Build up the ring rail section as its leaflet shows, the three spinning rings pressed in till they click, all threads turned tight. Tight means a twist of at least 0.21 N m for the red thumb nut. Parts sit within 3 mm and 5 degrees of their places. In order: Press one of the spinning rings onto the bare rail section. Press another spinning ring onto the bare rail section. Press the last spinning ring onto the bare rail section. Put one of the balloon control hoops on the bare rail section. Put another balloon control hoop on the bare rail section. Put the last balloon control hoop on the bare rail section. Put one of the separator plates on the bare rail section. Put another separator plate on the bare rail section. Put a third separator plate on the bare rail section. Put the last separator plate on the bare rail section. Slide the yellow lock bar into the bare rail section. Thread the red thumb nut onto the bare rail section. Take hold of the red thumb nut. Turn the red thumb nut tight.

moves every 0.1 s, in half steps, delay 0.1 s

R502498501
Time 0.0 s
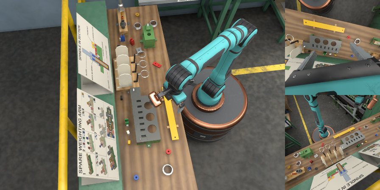C564 R536769372500600500553500415110

E502509
E507527
E511543
E511543
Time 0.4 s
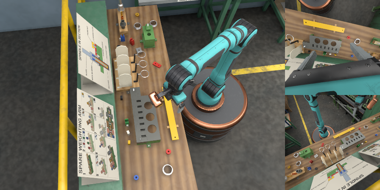C564 R536769372500600500553500415110

hold
hold
hold
hold
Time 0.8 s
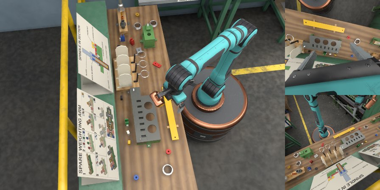C564 R536769372500600500553500415110

hold
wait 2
R502516485496500507466
R502536466492498514500
R504560441486496522500
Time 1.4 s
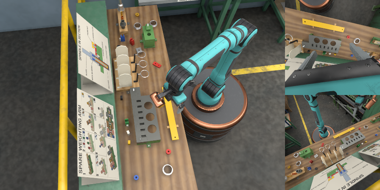C564 R537772369496600498553500415084

R504574425483496527500
R505584416478496531500
R506586413477494533500
R506588413476494532500
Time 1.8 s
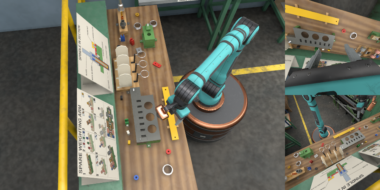C564 R537785356480597487555500417076

R505588410476496532500
R504588411476496532500
R507586412476494533500
R507586412475494532500
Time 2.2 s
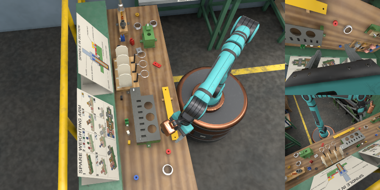C564 R538804336459587471558501419076

R506584412475494532500
R507584414476496530500
R507580417476496530500
R506574423478494527500
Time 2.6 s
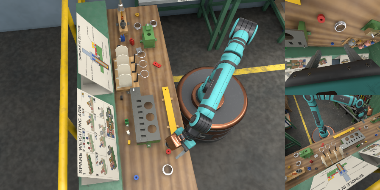C564 R539819322446574460560501420076

R503570431481494522500
R496572445485496515500
R487578457490498510500
R482568470494498506500
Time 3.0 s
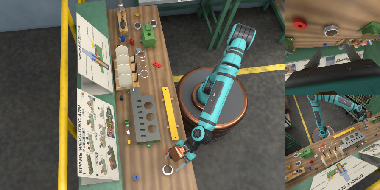C564 R538833309438561451562500422076

R483552481
R490524494
hold
R501498503
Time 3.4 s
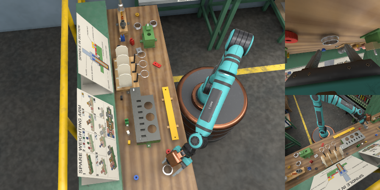C564 R536842305437559449563500422076

hold
hold
R496508500
R494520499
R494526499
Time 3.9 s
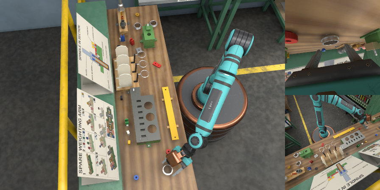C564 R536843305437559449563500422076

R497522501
R499514502
R501506503
hold
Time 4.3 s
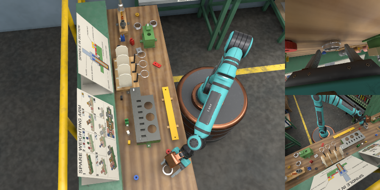C564 R535848305437559450563500422076

hold
hold
R501496503499502502460
R501498503499502502460
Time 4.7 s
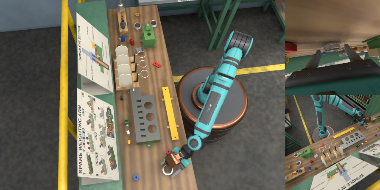C564 R535848305437559450562500422070

R501498503500500500460
R499498502500500500460
R499498502500500500490
R499498502500500500490
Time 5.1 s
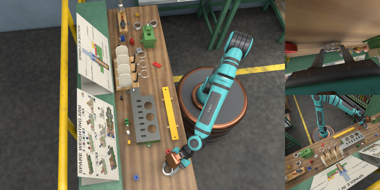C564 R535848305436559450562500422051

R501498503500500500490
hold
hold
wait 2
R501474503
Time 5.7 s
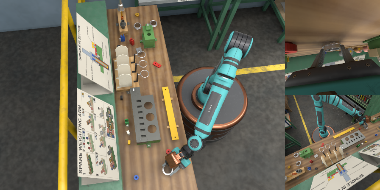C564 R535848305436559450562501422051

R498452508
R490438531498502499500
R480444557498506499500
R469454583500510500500
